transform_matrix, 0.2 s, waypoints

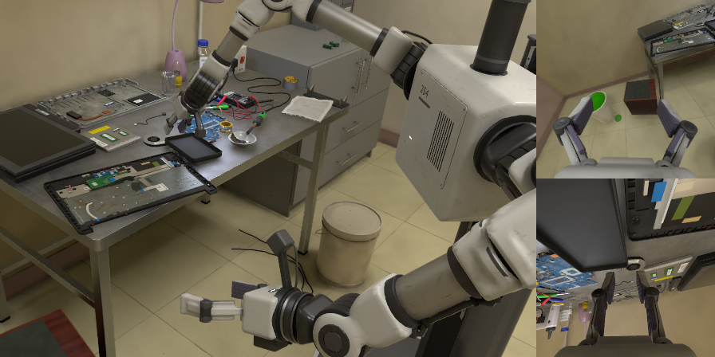R 638 -553 827, 35 -45 -82, 88 47 12, 34. L 590 330 986, 70 -64 -32, -71 -61 -35, 96. Camera 642 886 1511, -18 -85 -50, -98 15 10
right matrix: -0.329 0.876 0.354 0.638 0.758 0.468 -0.454 -0.553 -0.563 0.119 -0.818 0.827; gripper: 0.034
left matrix: -0.028 -0.714 0.700 0.590 -0.475 -0.606 -0.638 0.330 0.880 -0.350 -0.322 0.986; gripper: 0.096

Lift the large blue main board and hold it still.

right matrix: -0.414 0.839 0.354 0.642 0.706 0.541 -0.457 -0.546 -0.575 0.061 -0.816 0.827
left matrix: -0.029 -0.714 0.700 0.590 -0.475 -0.606 -0.638 0.329 0.880 -0.351 -0.321 0.987
